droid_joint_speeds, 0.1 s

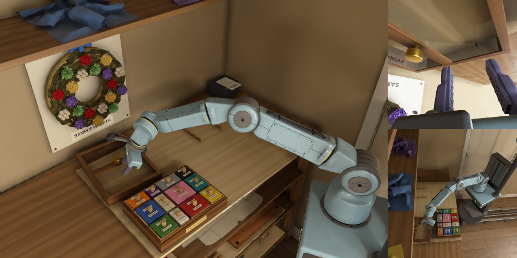R joints -3 64 16 48 -22 46 143, 839 139 122, 47 19 -86, -57 81 -13, 40. Torso joints 531. Camera 244 956 1015, 29 -74 -60, -93 -37 0

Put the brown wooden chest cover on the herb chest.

[0.31, 0.41, 0.34, -0.55, 0.38, -0.51, 0.04, 0.44, 0.001]
